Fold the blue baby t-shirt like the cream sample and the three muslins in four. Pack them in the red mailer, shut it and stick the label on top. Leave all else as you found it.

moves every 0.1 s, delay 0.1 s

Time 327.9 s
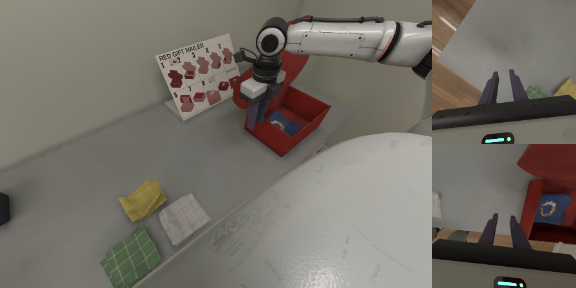C550 R529603353503600503577496563031e595529325 L389614237494600507502493600028e383537158 E464550

R467506469500500500505e476491514
R467507468
R466508468
R466509468
R466510468500500500500
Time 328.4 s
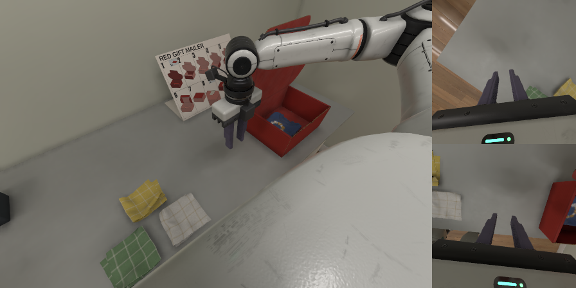C550 R510607336504600503577495563036e580526333 L389614237494600507502493600028e383537158 E464550

R466511467
R467512467e456498510
R468512468500500500503
R469512470
R470512471
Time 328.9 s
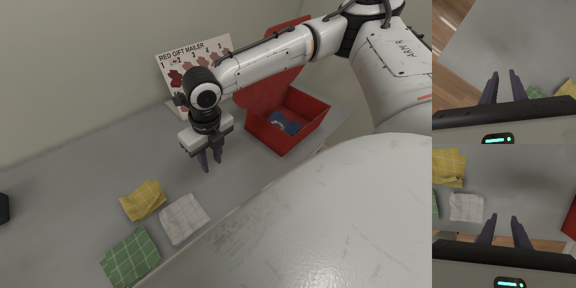C550 R492613318505600504577494563036e555526339 L389613237494600507502493600028e383537158 E464550

R472513472
R473513472500499500496
R475512474
R477512476500500500497e464505494
R479512478
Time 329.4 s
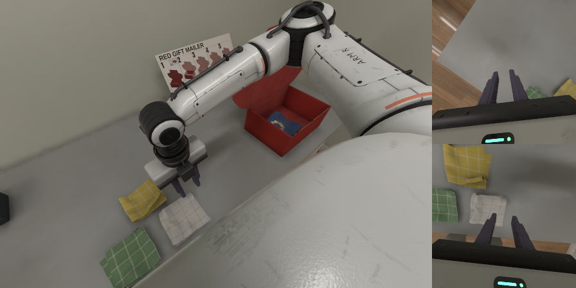C550 R478620303506600504577493563037e533530337 L389613237494600507502493600028e383537158 E464550

R481513479
R482514480
R483514481501500500500
R484514482
R486515483
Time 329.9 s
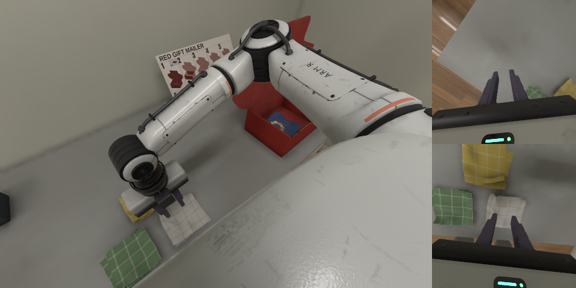C550 R467628292506600505577492563036e518537332 L389614237494600507502493600028e383537158 E464550

R487516484
R489515485500500500504
R493509491
R497503497
hold
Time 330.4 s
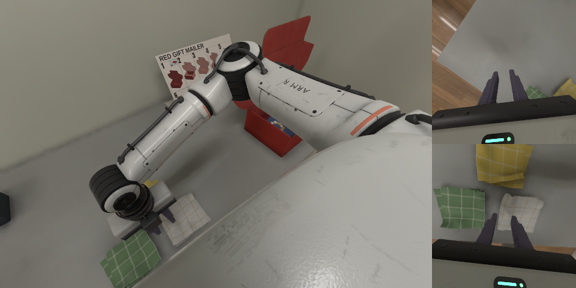C550 R462634285507600505577491563036e511541328 L389614237494600507502493600028e383537158 E464550

R500500500500500500497
hold
hold
R501506501 Le500506500
R501512501500500501500
